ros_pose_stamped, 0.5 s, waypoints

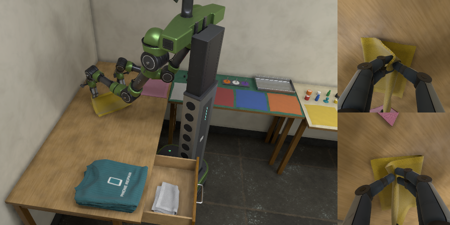R 560 0 862, -14 6 -99, -92 36 15, 0, tips 0 -6 141, 12 11 146, -12 11 146. L 651 201 862, -14 5 -99, 92 -36 -15, 0, tips 0 5 141, 12 -7 145, -12 -5 144. Base. Camera -653 1281 2113, 39 -65 -65, -84 -55 5
right_pose: {position: {x: 0.5598, y: -0.0005, z: 0.8623}, orientation: {x: 0.562, y: -0.824, z: -0.062, w: 0.041}}
right_gripper: {position: 0.0000}
right_thumb: {thumb_x: 0.0000, thumb_y: -0.0061, thumb_z: 0.1413}
right_index: {index_x: 0.0115, index_y: 0.0106, index_z: 0.1459}
right_middle: {middle_x: -0.0115, middle_y: 0.0115, middle_z: 0.1459}
left_pose: {position: {x: 0.6510, y: 0.2014, z: 0.8615}, orientation: {x: -0.824, y: -0.562, z: 0.043, w: 0.063}}
left_gripper: {position: 0.0000}
left_thumb: {thumb_x: 0.0000, thumb_y: 0.0053, thumb_z: 0.1415}
left_index: {index_x: 0.0115, index_y: -0.0073, index_z: 0.1455}
left_middle: {middle_x: -0.0115, middle_y: -0.0049, middle_z: 0.1440}
base: {forward: 0.0000, left: 0.0000, turn_left: 0.000}

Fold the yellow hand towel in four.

right_pose: {position: {x: 0.5051, y: 0.0188, z: 0.9244}, orientation: {x: 0.564, y: -0.826, z: -0.011, w: 0.007}}
right_thumb: {thumb_x: 0.0000, thumb_y: 0.0075, thumb_z: 0.1343}
right_index: {index_x: 0.0115, index_y: -0.0055, index_z: 0.1383}
right_middle: {middle_x: -0.0115, middle_y: -0.0051, middle_z: 0.1381}
left_pose: {position: {x: 0.5985, y: 0.2241, z: 0.9244}, orientation: {x: -0.825, y: -0.564, z: 0.006, w: 0.015}}
left_thumb: {thumb_x: 0.0000, thumb_y: -0.0097, thumb_z: 0.1334}
left_index: {index_x: 0.0115, index_y: 0.0066, index_z: 0.1378}
left_middle: {middle_x: -0.0115, middle_y: 0.0076, middle_z: 0.1379}
base: {forward: 0.0000, left: 0.0000, turn_left: 0.001}
